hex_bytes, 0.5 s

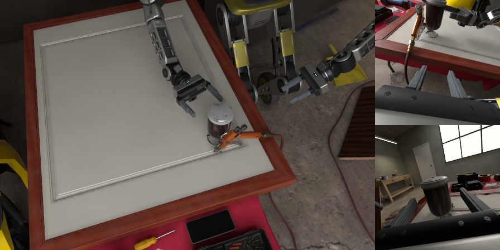R 50 834 646, 57 -7 -82, -82 0 -57, 102. L 353 880 731, -83 50 -26, -30 0 95, 50. Camera 992, -1 83 56, 100 1 0

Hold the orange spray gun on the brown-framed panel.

7A57E8B717C88077FB12A8008008008008008008CA
